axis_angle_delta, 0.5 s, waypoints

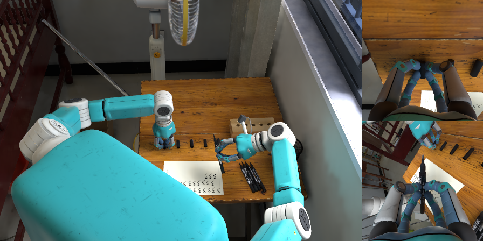R 481 37 792, -41 73 -54, 22 -50 -84, 11, tips 0 -12 122, 12 0 121, 0 12 121, -12 0 122. L 464 269 678, 0 1 -100, 100 -7 0, 12, tips 0 13 122, 13 0 122, 0 -13 121, -13 0 121. Base. Camera -204 -346 1773, 53 43 -73, 62 -78 0

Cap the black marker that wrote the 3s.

right position: -0.2 0.9 -0.3; rotation: 0.67 -0.41 0.62 0.4; gripper: 0.0; thumb: 0.1 2.2 -1.5; index: -3.1 -0.4 -2.4; middle: 0.2 -2.9 -2.2; ring: 2.9 -0.4 -2.3
left position: 1.4 -3.6 6.4; rotation: -0.46 -0.86 -0.23 17.6; gripper: 0.0; thumb: 0.0 -2.3 -1.5; index: -3.1 0.0 -2.4; middle: 0.0 3.0 -2.3; ring: 3.0 0.0 -2.3
base: 0.0 0.0 0.1
